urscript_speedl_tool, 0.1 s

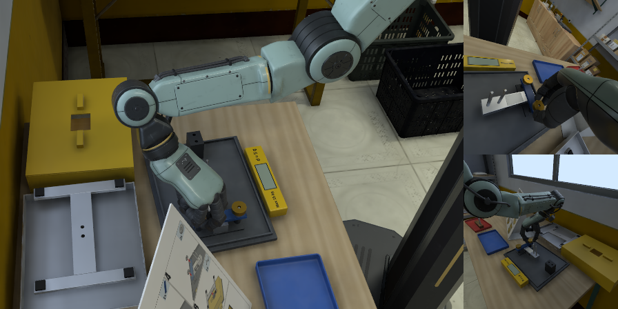R 4 879 643, 1 100 0, 84 -1 -54, 20, tips 18 37 148, 31 77 150, 8 77 149, -13 49 74. Base. Camera 951, 6 74 67, 100 -8 0

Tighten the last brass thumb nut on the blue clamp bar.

speedl(in_tool([0.001, -0.002, -0.006, 0.04, -0.01, 1.71]), a=5)
rq_move(243)
set_thumb([0.000, 0.000, 0.000])
set_index([0.000, 0.000, 0.000])
set_middle([0.000, 0.000, 0.000])
set_ring([0.000, 0.005, -0.010])
set_base([0.000, 0.000, 0.00])
